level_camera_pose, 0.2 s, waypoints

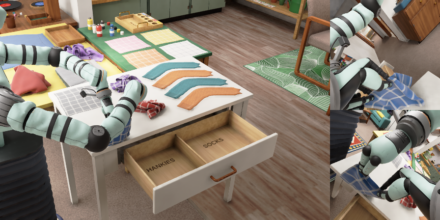R -157 889 1269, 4 100 -6, -53 7 84, 0, tips 13 30 105, 14 42 105, 5 38 52. L -217 888 1234, 5 100 -6, -54 8 84, 0, tips 11 -31 105, 15 -41 105, 5 -38 53. Base. Camera 1853, 1 55 84, 100 -2 0
R461722567504600494447507584000t500500500i500500500m500500500 L446722558505600494446508584000t500500500i500500500m500500500 B500500500

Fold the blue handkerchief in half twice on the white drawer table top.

R464725563507599488447514583000t502518493i504482491 L449725554509599488447515583000t504481493i503519491
